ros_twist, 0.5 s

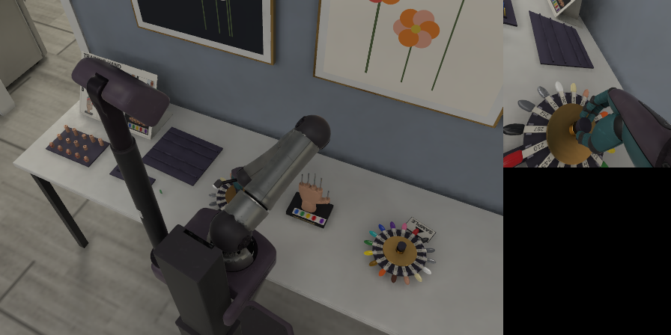R 389 235 94, -1 1 -100, 66 75 0, 21, tips 15 27 125, 24 63 125, 6 64 125, -10 43 56, -22 42 51. Base. Camera -407 -444 1501, 50 38 -78, 57 -82 -4

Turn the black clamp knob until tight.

twist: {linear: {x: 0.002, y: 0.000, z: -0.001}, angular: {x: -0.02, y: 0.00, z: -2.00}}
gripper: {position: 0.006}
thumb: {thumb_x: 0.000, thumb_y: 0.000, thumb_z: 0.000}
index: {index_x: 0.000, index_y: 0.000, index_z: 0.000}
middle: {middle_x: 0.000, middle_y: 0.000, middle_z: 0.000}
ring: {ring_x: 0.000, ring_y: 0.000, ring_z: 0.000}
little: {little_x: 0.000, little_y: 0.000, little_z: 0.000}
cmd_vel: {linear: {x: 0.000, y: 0.000}, angular: {z: 0.000}}
